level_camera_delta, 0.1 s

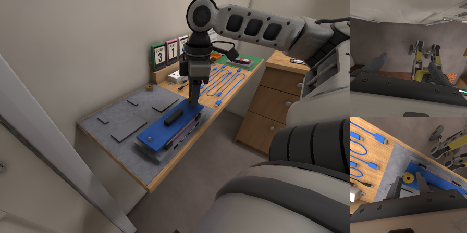R 55 239 367, 0 100 0, 4 0 -100, 39. L -343 82 -136, 0 100 0, 75 0 67, 110. Base. Head -42 41. Camera 304, 0 65 76, 100 0 0

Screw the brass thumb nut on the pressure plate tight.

R500501500500451500500 B500500500
